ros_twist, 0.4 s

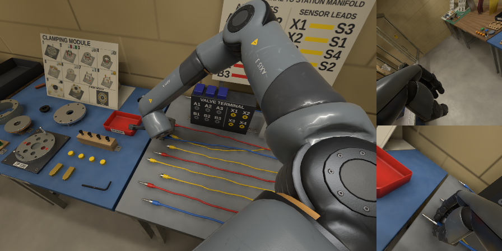R 567 -234 15, 7 5 -100, 69 -73 1, 8, tips 17 37 122, 25 62 124, 6 61 123, -13 42 57. L 247 524 510, 0 1 -100, -68 -73 -1, 22, tips 16 -28 124, 25 -66 124, 6 -66 124, -13 -40 66. Base. Head -35 48. Camera 114 -45 615, 55 -38 -74, -57 -82 0

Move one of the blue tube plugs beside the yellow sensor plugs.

right_twist: {linear: {x: 0.001, y: -0.002, z: 0.062}, angular: {x: 0.00, y: 0.00, z: 0.00}}
right_gripper: {position: 0.000}
right_thumb: {thumb_x: 0.000, thumb_y: 0.000, thumb_z: 0.000}
right_index: {index_x: 0.000, index_y: 0.000, index_z: 0.000}
right_middle: {middle_x: 0.000, middle_y: 0.000, middle_z: 0.000}
right_ring: {ring_x: 0.000, ring_y: 0.000, ring_z: 0.000}
left_twist: {linear: {x: 0.000, y: 0.000, z: 0.000}, angular: {x: 0.00, y: 0.00, z: 0.00}}
left_gripper: {position: 0.022}
left_thumb: {thumb_x: 0.000, thumb_y: 0.000, thumb_z: 0.000}
left_index: {index_x: 0.000, index_y: 0.000, index_z: 0.000}
left_middle: {middle_x: 0.000, middle_y: 0.000, middle_z: 0.000}
left_ring: {ring_x: 0.000, ring_y: 0.000, ring_z: 0.000}
cmd_vel: {linear: {x: 0.000, y: 0.000}, angular: {z: 0.000}}
head: {pan: 0.00, tilt: 0.00}
